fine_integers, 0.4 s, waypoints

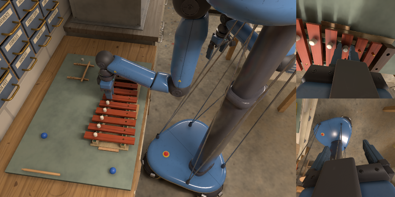R 195 -223 127, 0 0 -100, -7 -100 0, 94. L 317 396 89, 0 0 -100, 70 -71 0, 23. Base. Camera -307 695 930, 46 -41 -79, -62 -79 4
19525,-22321,12664,31367,-1120,29,9400,31659,39568,8943,29069,11867,-49,2279,0,0,0

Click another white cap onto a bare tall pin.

19514,-22323,12659,31369,-1119,30,9400,35368,39278,12864,29360,11560,478,2279,-10,5,1
